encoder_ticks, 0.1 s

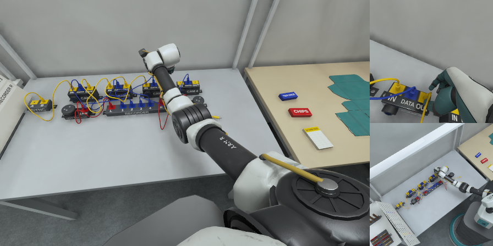R joints 59 3 44 -7 -61 33, 738 -274 877, 10 18 -98, 87 -49 0, 13, tips 15 27 124, 15 66 126, 7 44 74, -10 40 66, -22 39 59. Torso joints 310. Base. Head -29 50. Camera 91 -40 1402, 52 -31 -80, -48 -88 3
2722,2079,2546,1969,1349,2422,13,15,27,124,15,66,126,7,44,74,-10,40,66,-22,39,59,310,0,0,2048,1723,2613

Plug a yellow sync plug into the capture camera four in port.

2720,2100,2594,1994,1305,2401,12,15,28,124,15,65,126,7,44,74,-10,40,66,-21,39,59,310,0,0,2048,1722,2613
